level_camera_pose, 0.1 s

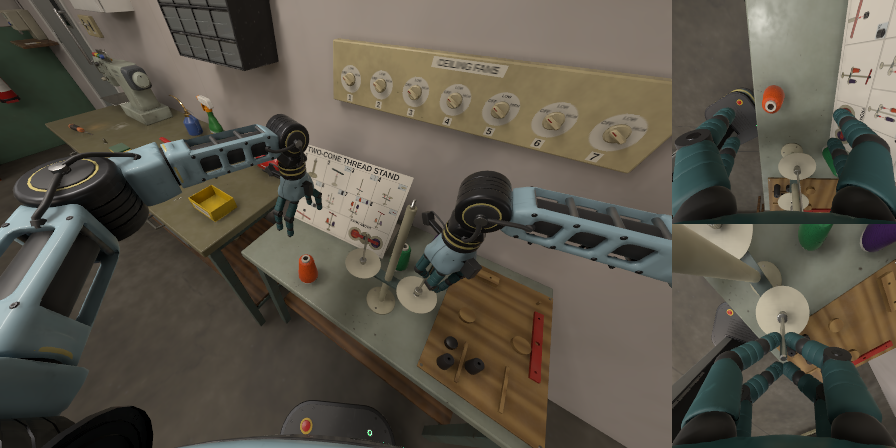R 212 433 238, 2 100 0, 94 -2 33, 1, tips 19 -9 131, 19 8 131, -19 5 130, -19 -7 130. L -96 428 427, 0 100 -1, 57 1 82, 103, tips 19 60 131, 19 -59 131, -19 -59 132, -19 59 131. Base. Camera 676, 0 74 68, 100 0 0
R553608310502600500594498533001t500500500i500500500m500500500r500500500 L476607357500600499557501582103t500500500i500500500m500500500r500500500 B500500500

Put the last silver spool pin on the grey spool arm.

R553609310502600500594498533000t500509496i500486494m500489494r500511495 L476607357500600499557501582102
